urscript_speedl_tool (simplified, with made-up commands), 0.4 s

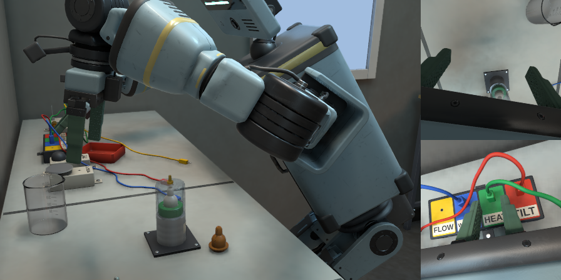R -466 340 1252, -65 72 -24, -34 1 94, 28. L -198 198 640, -17 99 -1, -2 1 100, 110. Base. Camera 1273, 0 29 96, 100 -1 0

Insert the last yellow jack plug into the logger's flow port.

right: speedl(in_tool([-0.018, -0.045, -0.156, 0.02, -0.42, 0.31]), a=5)
right: rq_move(189)
left: speedl(in_tool([0.000, 0.000, 0.000, 0.00, 0.00, 0.00]), a=5)
left: rq_move(0)
set_base([0.000, 0.000, 0.000])
